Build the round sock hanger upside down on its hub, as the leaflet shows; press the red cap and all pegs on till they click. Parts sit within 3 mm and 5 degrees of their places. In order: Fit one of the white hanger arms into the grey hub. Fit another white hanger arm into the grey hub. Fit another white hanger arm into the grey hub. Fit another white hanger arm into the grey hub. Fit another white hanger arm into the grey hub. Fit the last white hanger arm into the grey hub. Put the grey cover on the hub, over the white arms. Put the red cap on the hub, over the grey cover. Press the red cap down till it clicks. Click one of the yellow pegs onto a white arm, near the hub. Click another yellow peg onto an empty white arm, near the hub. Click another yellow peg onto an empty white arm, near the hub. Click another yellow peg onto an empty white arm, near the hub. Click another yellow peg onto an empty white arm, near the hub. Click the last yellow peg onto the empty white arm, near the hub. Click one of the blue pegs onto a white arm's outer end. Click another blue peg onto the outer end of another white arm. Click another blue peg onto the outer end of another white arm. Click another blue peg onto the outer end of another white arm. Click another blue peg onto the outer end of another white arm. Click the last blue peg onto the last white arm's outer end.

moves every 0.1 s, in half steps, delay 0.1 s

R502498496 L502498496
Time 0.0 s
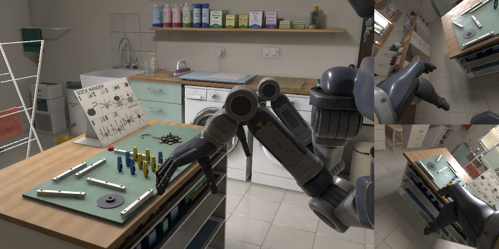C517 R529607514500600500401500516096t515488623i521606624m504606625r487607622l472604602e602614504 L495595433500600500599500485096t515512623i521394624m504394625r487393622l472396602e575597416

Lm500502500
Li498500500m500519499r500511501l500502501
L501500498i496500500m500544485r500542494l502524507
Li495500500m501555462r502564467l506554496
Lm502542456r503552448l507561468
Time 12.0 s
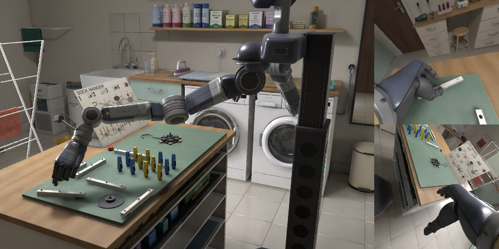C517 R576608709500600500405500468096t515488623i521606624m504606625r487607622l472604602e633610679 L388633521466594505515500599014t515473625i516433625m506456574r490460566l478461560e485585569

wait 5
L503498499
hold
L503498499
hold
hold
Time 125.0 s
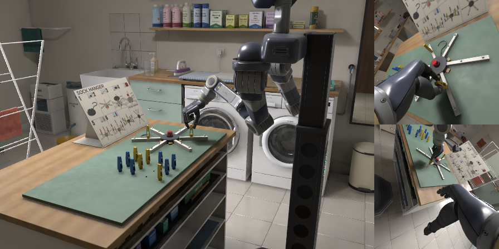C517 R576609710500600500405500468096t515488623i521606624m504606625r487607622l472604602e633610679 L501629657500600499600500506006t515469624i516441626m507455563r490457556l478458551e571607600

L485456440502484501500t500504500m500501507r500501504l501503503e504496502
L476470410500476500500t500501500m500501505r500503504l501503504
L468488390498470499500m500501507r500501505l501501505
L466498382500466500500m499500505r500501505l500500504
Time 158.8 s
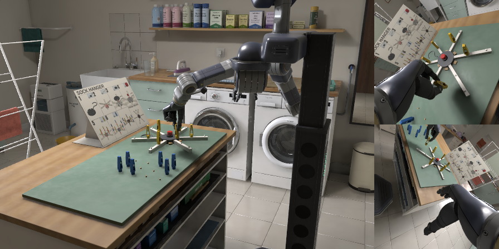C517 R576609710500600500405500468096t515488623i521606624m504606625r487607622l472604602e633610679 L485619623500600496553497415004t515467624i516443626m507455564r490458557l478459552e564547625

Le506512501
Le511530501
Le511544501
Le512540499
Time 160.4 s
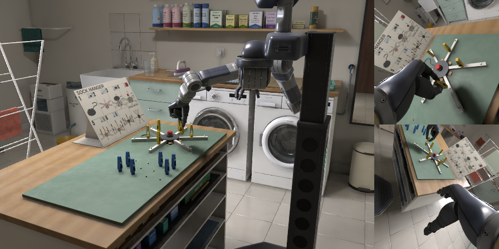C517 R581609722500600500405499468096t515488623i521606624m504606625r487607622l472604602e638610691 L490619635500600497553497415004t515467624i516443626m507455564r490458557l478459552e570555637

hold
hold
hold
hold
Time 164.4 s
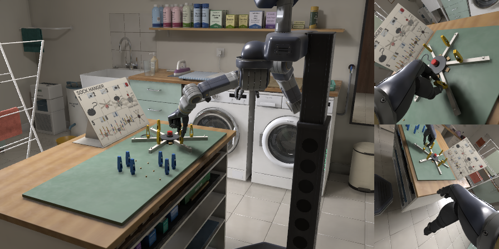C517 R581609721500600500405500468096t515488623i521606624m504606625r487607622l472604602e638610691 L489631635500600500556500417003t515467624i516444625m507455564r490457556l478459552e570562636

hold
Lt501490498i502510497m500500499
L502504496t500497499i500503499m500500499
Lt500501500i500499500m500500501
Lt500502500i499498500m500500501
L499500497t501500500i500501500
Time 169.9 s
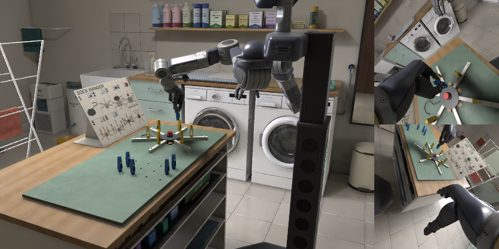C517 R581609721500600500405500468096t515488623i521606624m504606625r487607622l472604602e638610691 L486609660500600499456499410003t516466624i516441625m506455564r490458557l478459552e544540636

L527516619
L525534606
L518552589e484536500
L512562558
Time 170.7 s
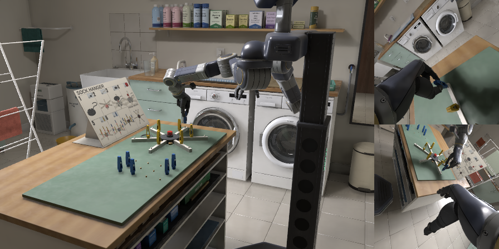C517 R581609721500600500405500468096t515488623i521606624m504606625r487607622l472604602e638610691 L494625695500600499456499410003t516466624i516441625m506455564r490458557l478459552e543554637

hold
hold
hold
hold
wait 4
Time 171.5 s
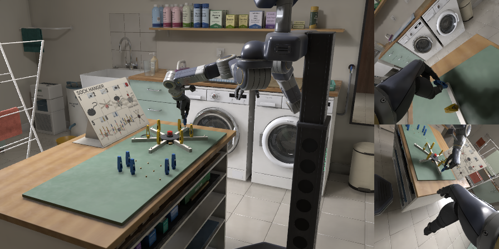C517 R581609721500600500405500468096t515488623i521606624m504606625r487607622l472604602e638610691 L494627695501600500456500410003t516466624i516441625m506455564r490458557l478459552e542555637

L501500494502496501500
L502502492504492500500
L503502495
L501504498
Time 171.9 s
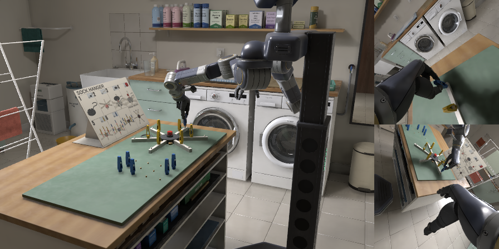C517 R581609721500600500405500468096t515488623i521606624m504606625r487607622l472604602e638610691 L494628695501600502460502409003t516466624i516441625m506455564r490458557l478459552e544555637

L500506500
L498504499
L499504497
L500506496
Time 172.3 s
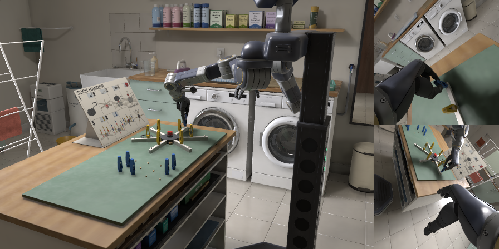C517 R581609721500600500405500468096t515488623i521606624m504606625r487607622l472604602e638610691 L494629695501600502460502409003t516466624i516441625m506455564r490458557l478459552e544556637

hold
L502502496
hold
hold
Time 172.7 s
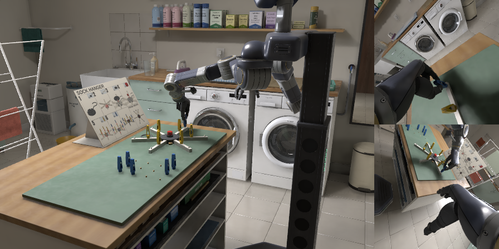C517 R581609721500600500405500468096t515488623i521606624m504606625r487607622l472604602e638610691 L494629695501600502460502409003t516466624i516441625m506455564r490458557l478459552e544556637

L500508496t502492498i500508497
L500516496t502489497i501511496
L502522496t502488497m500500499r500499499
L502524496
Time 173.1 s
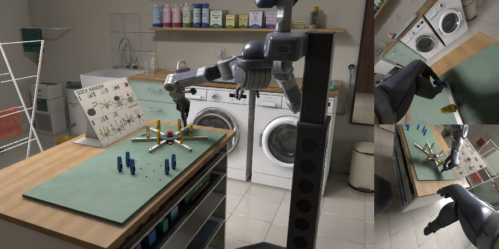C517 R581608721500600500405500468096t515488623i521606624m504606625r487607622l472604602e638610691 L494630695501600502460503409002t516466624i516442625m506455564r490458557l478459552e543557637

L500522496l500499499
hold
L500508496e498496499
L500500496
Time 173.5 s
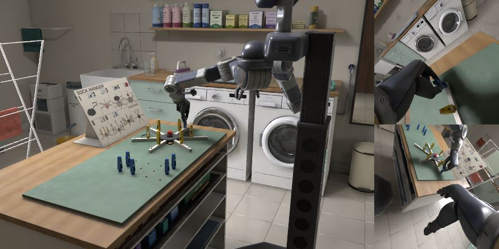C517 R581609721500600500405500468096t515488623i521606624m504606625r487607622l472604602e638610691 L494631695501600502460502409002t516465624i516442625m506455563r490457556l478458551e543558637

hold
L500502496
hold
hold
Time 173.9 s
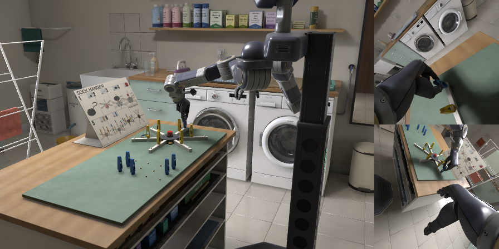C517 R581609721500600500405500468096t515488623i521606624m504606625r487607622l472604602e638610691 L494631695501600502460502409002t516465624i516441625m506455563r490457556l478458551e543557637

L503498495
L503496495
L502496496500502500500
L502496496
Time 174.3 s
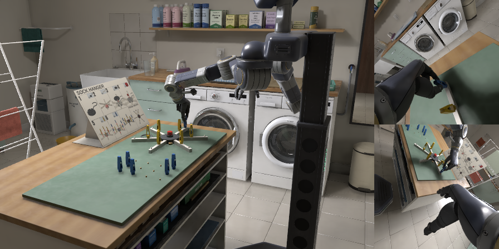C517 R581609721500600500405500468096t515488623i521606624m504606625r487607622l472604602e638610691 L494631695501600502460502409002t516465624i516441625m506455563r490457556l478458551e543556637

hold
hold
L502500496
L502504496t501490497
hold
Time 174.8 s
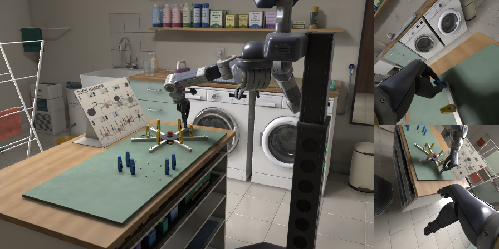C517 R581609721500600500405500468096t515488623i521606624m504606625r487607622l472604602e638610691 L494631695501600502459502409002t516465624i516441625m506455563r490457556l478458551e543556637

hold
L499502497t501492498i501508498
L499504497t500497499i500503499
L502502496t500501500i500499500
L502498496
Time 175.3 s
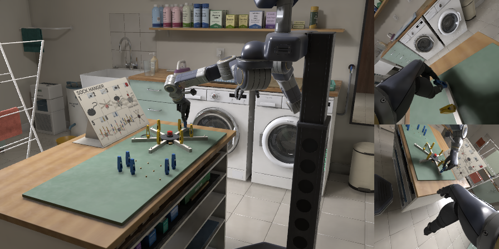C517 R581609721500600500405500468096t515488623i521606624m504606625r487607622l472604602e638610691 L494631695501600502459502409003t516466624i516440625m506455563r490457556l478458551e543557637

L499486497t500501500i500499500
L500472496t501503500i500498500
L500452479t500506500i499495500m500500502r500501502l500501501
L499442459r500503503l501502503
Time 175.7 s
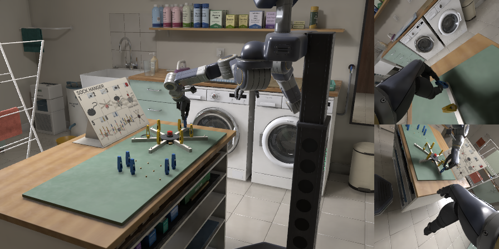C517 R581609721500600500405500468096t515488623i521606624m504606625r487607622l472604602e638610691 L494627694501600502459502409006t516468624i516438625m506455563r490457556l478458551e544555637

L495454429i499497500m500501507r500502506l501502506e515462501
L491476402499502502500t499501500m500501504r500501505l500501503e513470500
L489492385l500500502e504484500
L486498377m500501504r500500502l500500502e498490499
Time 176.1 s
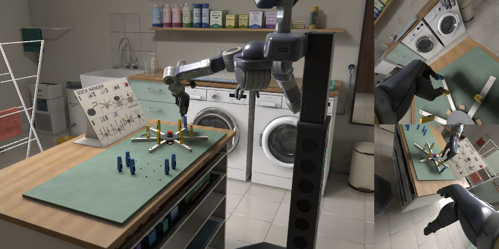C517 R581608721500600500405500468096t515488623i521606624m504606625r487607622l472604602e638610691 L493619677500600502458502409013t515473624i515434625m506457569r490459562l478460556e549548638

L488500374498502499500r500500502e489498499
L488500374r500500502e479498498
L487502373m500500502r500500502l500500502e468504496
L489502372m500499502r500500502e462508495
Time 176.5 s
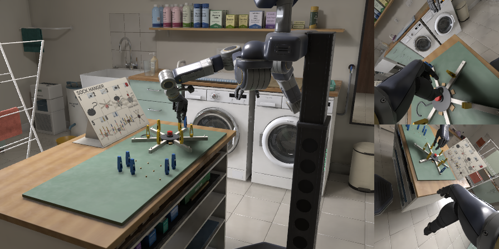C517 R581609721500600500405500468096t515488623i521606624m504606625r487607622l472604602e638610691 L490619650500600502458502409012t515473624i515434625m506458572r490459564l478460558e547546638

L488500371e452508492
L487500373497502501500l501501501e434490483
L487502373e423470475
L488500371496502498500e410454461
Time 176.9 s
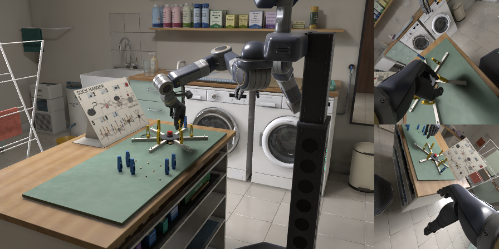C517 R581609721500600500405500468096t515488623i521606624m504606625r487607622l472604602e638610691 L487619623499600502457501410012t515473624i515434625m506457574r490459566l479461559e536546635

L488500371e405452449
L487502373e404458437
L487504373e407478432
L488506378497502501500e418494433
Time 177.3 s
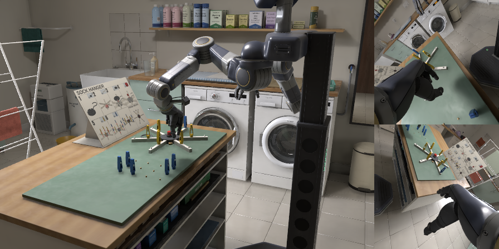C517 R581609721500600500405499468096t515488623i521606624m504606625r487607622l472604602e638610691 L484619596500600501457501410012t515473624i515434625m506457574r490459566l479461560e516536625

L493516403e433492435
L497528430498500499500e440444409
L496528452e450416389
L495522472499502502500e471444419
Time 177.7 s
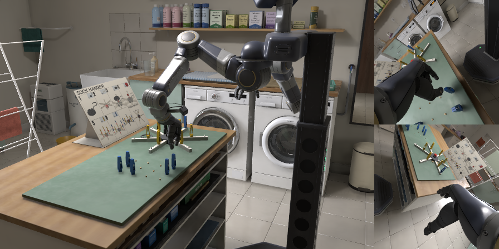C517 R581609721500600500405500468096t515488623i521606624m504606625r487607622l472604602e638610691 L483624576500600500457501410012t515473624i515434625m506457574r490459566l479461560e497525601

L498516487e488482464
Le495496488
L500500500
hold
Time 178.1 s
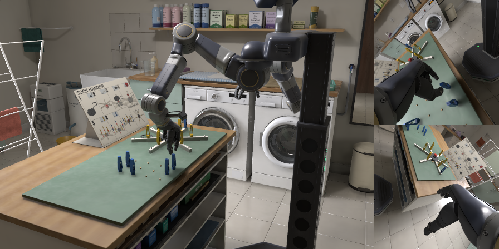C517 R581608721500600500405500468096t515488623i521606624m504606625r487607622l472604602e638610691 L482626574500600500456500410012t515473624i515434625m506457574r490459566l479461560e495522596

hold
hold
L503506499
L503516499e493502487
L500528500e487498470
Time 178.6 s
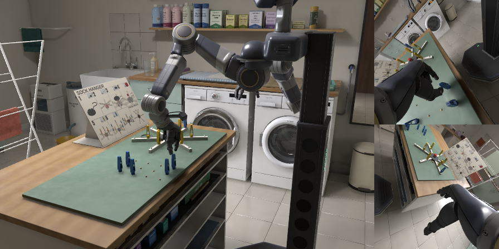C517 R581609721500600500405500468096t515488623i521606624m504606625r487607622l472604602e638610691 L483628574500600500456500410012t515473624i515434625m506457574r490459566l479461560e495523595

L501534498t500496500i501505500e483500464
L501530498t500495500e486504472
L501520498i501506500e490504481
L503508499t500496500i500505500
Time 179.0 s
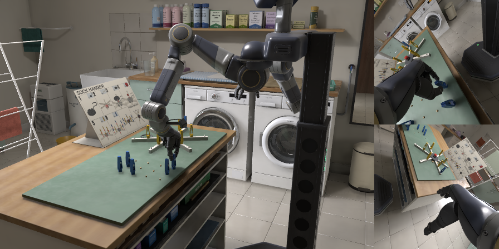C517 R581608721500600500405500468096t515488623i521606624m504606625r487607622l472604602e638610691 L482634574500600500456500410007t515469624i516438626m506457574r490459566l479461560e492523590

L503502499t500496500i500505500
Lt500496500i501506500
Lt500498499i501504499
Lt500494498i501507497m500500498r500500498l500500498
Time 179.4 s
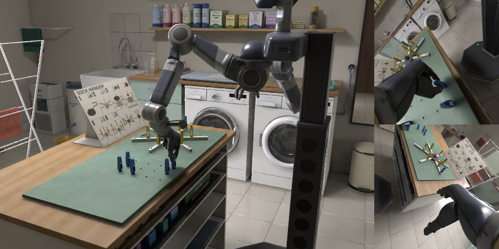C517 R581609721500600500405500468096t515488623i521606624m504606625r487607622l472604602e638610691 L482635575500600500456500410003t515467625i516441626m506457574r490459566l479461560e492523589

Lt501489496i501511495m500500497r500500497
Lt501488496m500500497l501500497
Lt502488496m500500497r500500497
Li502511497m500500497r500500497l501499497
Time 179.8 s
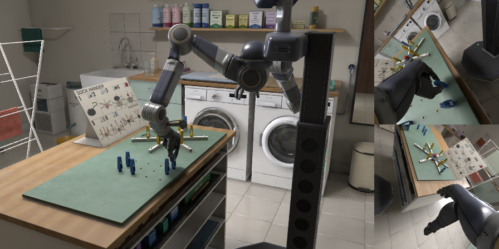C517 R581609721500600500405500468096t515488623i521606624m504606625r487607622l472604602e638610691 L482635575500600500456500410002t515466624i516443625m506457571r490460563l479461557e492523589

L503500499m500500497
Lt501489497m500500497r500500497l500500498
Lm500500497l500500498
Lm500500497r499500497l500500498
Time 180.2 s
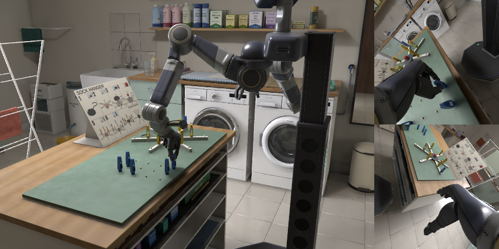C517 R581609721500600500405500468096t515488623i521606624m504606625r487607622l472604602e638610691 L483635575500600500456500410002t515466624i516443626m507456567r491460560l479460554e492523589

hold
L501494498t501490497i501510496m500500497r500499498l500499498
L501480498t501491498i501509497m500499498e508498518
L494460511t501492498i501508497m500499498r500499499l500499499e521496541
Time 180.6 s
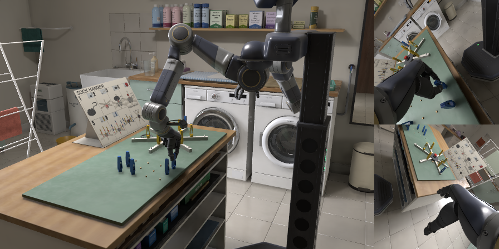C517 R581608721500600500405500468096t515488623i521606624m504606625r487607622l472604602e638610691 L483634575500600500456500410002t515466624i516443626m507456564r490459557l479460552e492523589

L484442530m500499499r499499499l500499499e533496561
L469442554i501507498e539510575
L454460577501500498500t501492498r500498499e538536582
L445480595r500499500e533554574
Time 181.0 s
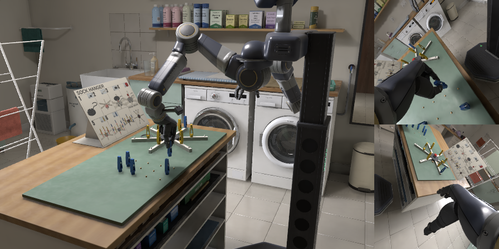C517 R581608721500600500405500468096t515488623i521606624m504606625r487607622l472604602e638610691 L477622583500600500456500410003t515466624i516442626m507455563r490458556l478459551e498522602

L440494604503502499500m500500501l500500501e522542548
L440500604503502499500e510526524
R502498496 L441500598t501493498e502518510
L450508585
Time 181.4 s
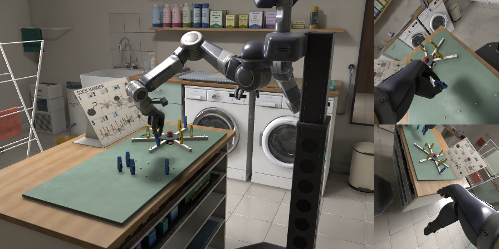C517 R581609721500600500405500468096t515488623i521606624m504606625r487607622l472604602e638610691 L462621609502600500455501411003t515466624i516442626m507455564r490457557l478458552e504532614

L462522563503498499500
L475526539e491540504
L488524514e496536507
L497518501e498522504
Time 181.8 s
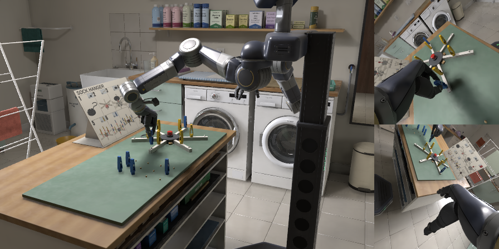C517 R581609721500600500405500468096t515488623i521606624m504606625r487607622l472604602e638610691 L456626619502600501455502411003t515466624i516442626m507455564r490457557l478458552e503539615

Le501512503
hold
L502500496
hold
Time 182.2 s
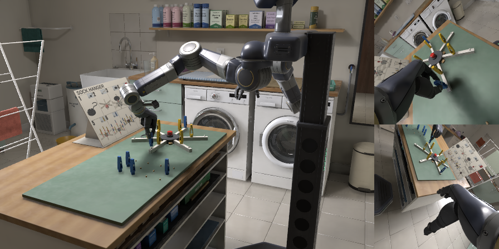C517 R581609721500600500405500468096t515488623i521606624m504606625r487607622l472604602e638610691 L456627619502600502455502411003t515466624i516442626m507455564r490457557l478458552e503541615

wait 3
L501500498
L502502496
L502504496
L501504498
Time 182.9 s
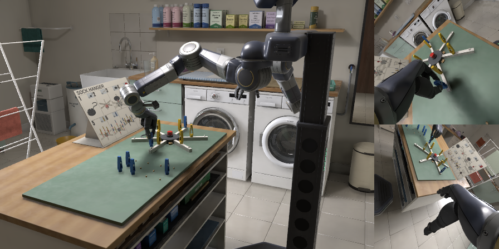C517 R581609721500600500405500468096t515488623i521606624m504606625r487607622l472604602e638610691 L456628619502600502455502410003t515466624i516442626m507455564r490457557l478458552e503541615

L500504500
L500506500
L501506498
L500506496
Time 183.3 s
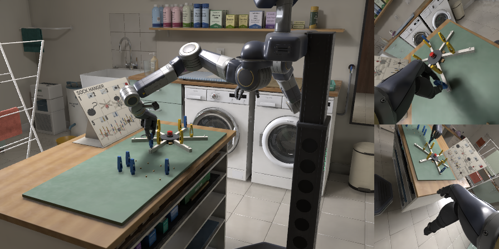C517 R581609721500600500405500468096t515488623i521606624m504606625r487607622l472604602e638610691 L456629619502600502455502410003t515466624i516442626m507455564r490457557l478458552e503542615

hold
hold
L502504496
hold
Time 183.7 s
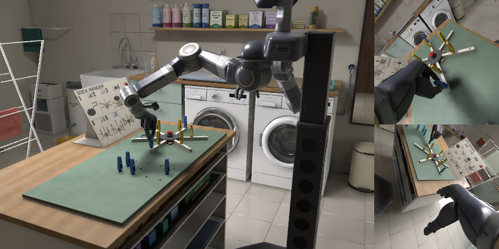C517 R581609721500600500405500468096t515488623i521606624m504606625r487607622l472604602e638610691 L456629619502600502455502410003t515466624i516442626m507455564r490457557l478458552e502542615

Lt502492498i502509497r500500501
L502510496t502488496i502513495r500499500
L502518496r500500499
L500524496m500500499l500500499
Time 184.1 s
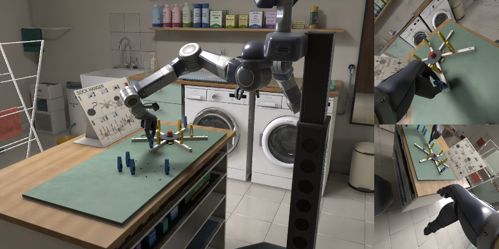C517 R581609721500600500405499468096t515488623i521606624m504606625r487607622l472604602e638610691 L456630619502600502455502411002t515466624i516442625m507455564r490457557l478458552e502543615

L500526496r500500499
L500522496
hold
L502510496
L502502496e499492497
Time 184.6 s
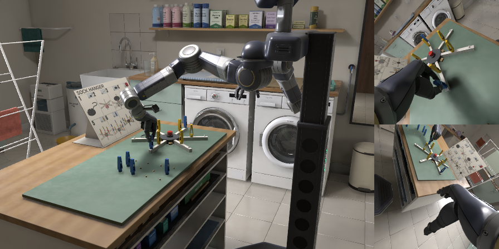C517 R581609721499600500405499468096t515488623i521606624m504606625r487607622l472604602e638610691 L456631619502600502455503411002t515466624i516443625m507455563r490457556l478458551e502544615

Le499494497
L500504496
hold
L502504496
